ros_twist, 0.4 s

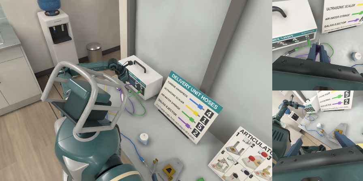R 254 -250 250, 35 85 -41, 76 -51 -41, 110. L 459 400 211, 58 -22 -78, -37 -93 -2, 14. Base. Camera -26 -436 1035, 38 63 -68, 87 -50 3

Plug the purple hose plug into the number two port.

right_twist: {linear: {x: 0.000, y: 0.000, z: 0.000}, angular: {x: 0.00, y: 0.00, z: 0.00}}
right_gripper: {position: 0.110}
left_twist: {linear: {x: -0.028, y: 0.207, z: -0.043}, angular: {x: -0.01, y: 0.01, z: 0.65}}
left_gripper: {position: 0.000}
cmd_vel: {linear: {x: 0.000, y: 0.000}, angular: {z: 0.000}}
